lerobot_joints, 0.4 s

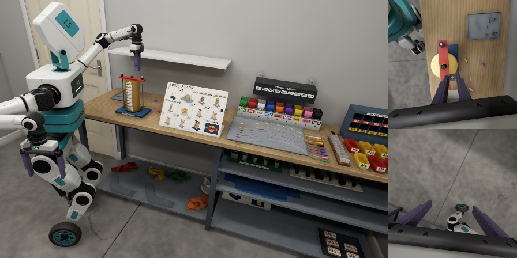R joints 93 137 -87 131 -89 95 -89, 131 -521 37, 0 0 -100, -99 13 0, 128. L joints 139 35 -114 71 -54 109 15, 470 260 322, -1 0 -100, 33 95 0, 23. Torso joints 314. Base. Camera 623 -1436 750, 14 88 -46, 99 -12 7
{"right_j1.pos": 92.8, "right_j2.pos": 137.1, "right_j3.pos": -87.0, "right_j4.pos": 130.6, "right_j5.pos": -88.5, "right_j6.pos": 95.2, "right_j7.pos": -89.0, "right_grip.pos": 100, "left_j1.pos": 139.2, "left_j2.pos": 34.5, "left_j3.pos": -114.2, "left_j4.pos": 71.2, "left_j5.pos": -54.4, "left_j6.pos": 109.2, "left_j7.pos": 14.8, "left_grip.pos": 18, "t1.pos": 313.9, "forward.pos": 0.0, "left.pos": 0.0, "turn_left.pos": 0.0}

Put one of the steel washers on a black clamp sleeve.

{"right_j1.pos": 92.8, "right_j2.pos": 137.1, "right_j3.pos": -86.9, "right_j4.pos": 130.6, "right_j5.pos": -88.4, "right_j6.pos": 95.3, "right_j7.pos": -89.0, "right_grip.pos": 100, "left_j1.pos": 135.6, "left_j2.pos": 29.3, "left_j3.pos": -112.9, "left_j4.pos": 69.1, "left_j5.pos": -54.0, "left_j6.pos": 105.6, "left_j7.pos": 12.8, "left_grip.pos": 10, "t1.pos": 313.5, "forward.pos": 0.0, "left.pos": 0.0, "turn_left.pos": 0.0}
